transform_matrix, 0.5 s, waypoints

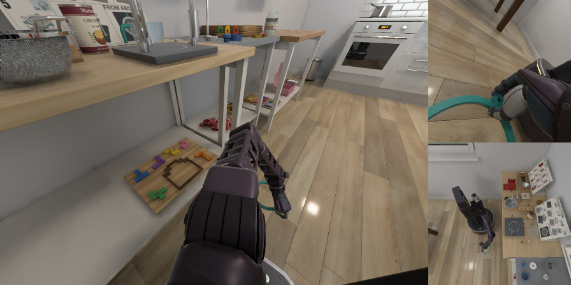R -164 -449 199, 0 0 -100, -55 84 0, 25, tips 12 14 104, 21 47 106, 4 56 105, -9 36 47, -18 35 43. Base. Head -77 40. Camera 68 -85 876, 17 -74 -65, -98 -22 0
matrix: -0.838 -0.546 -0.002 -0.164 -0.546 0.838 0.003 -0.449 0.000 0.003 -1.000 0.199; gripper: 0.025; thumb: 0.012 0.014 0.104; index: 0.021 0.047 0.106; middle: 0.004 0.056 0.105; ring: -0.009 0.036 0.047; little: -0.018 0.035 0.043
base: 0.000 0.000 0.000
head: -1.349 0.701

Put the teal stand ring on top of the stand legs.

matrix: -0.838 -0.546 -0.001 -0.164 -0.546 0.838 0.000 -0.448 0.000 0.001 -1.000 0.253; gripper: 0.009; thumb: 0.014 0.037 0.099; index: 0.018 0.037 0.102; middle: 0.005 0.044 0.101; ring: -0.009 0.036 0.046
